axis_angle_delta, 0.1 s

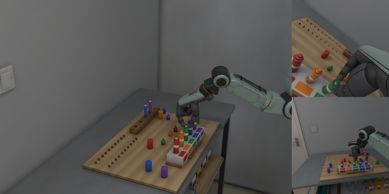R 449 263 134, 1 0 -100, 98 20 1, 2, tips 19 43 149, 21 73 150, 9 54 76, -14 52 67. Base. Camera -293 1582 899, 54 -74 -39, -81 -59 0

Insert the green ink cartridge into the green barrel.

position: 0.0 0.0 0.0; gripper: 0.7; thumb: 0.0 -0.5 0.0; index: -0.1 0.5 0.0; middle: 0.0 -0.1 0.2; ring: 0.0 0.0 0.1
base: 0.0 0.0 0.0
